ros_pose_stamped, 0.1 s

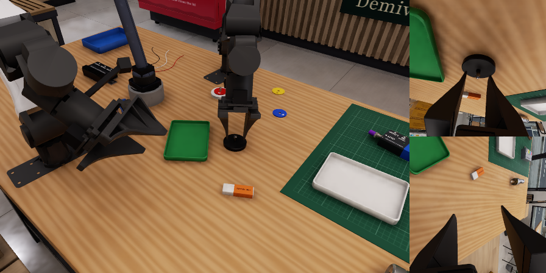R 299 -193 136, 64 41 -66, 61 26 75, 75. L 317 27 29, 29 -32 -90, 74 67 0, 36. Camera 663 -411 482, -55 54 -64, 70 71 0
right_pose: {position: {x: 0.2992, y: -0.1935, z: 0.1358}, orientation: {x: 0.478, y: 0.774, z: 0.374, w: 0.180}}
right_gripper: {position: 0.0750}
left_pose: {position: {x: 0.3175, y: 0.0272, z: 0.0294}, orientation: {x: 0.395, y: 0.892, z: -0.091, w: 0.203}}
left_gripper: {position: 0.0360}

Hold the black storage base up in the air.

right_pose: {position: {x: 0.2992, y: -0.1935, z: 0.1357}, orientation: {x: 0.478, y: 0.774, z: 0.374, w: 0.180}}
left_pose: {position: {x: 0.3170, y: 0.0277, z: 0.0278}, orientation: {x: 0.395, y: 0.892, z: -0.091, w: 0.203}}
left_gripper: {position: 0.0111}
